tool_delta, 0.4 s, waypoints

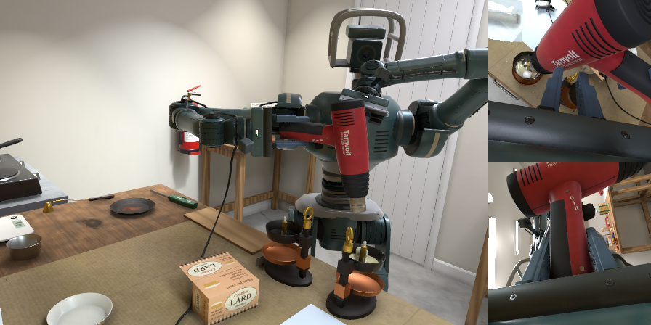R 142 132 818, 100 -5 -1, 5 100 -2, 44. L 252 138 810, -37 66 -65, -92 -21 32, 19. Base. Camera 1394, 1 25 97, 100 -5 0

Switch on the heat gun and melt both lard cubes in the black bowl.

R500498500502500499490 L500500499 B500500500
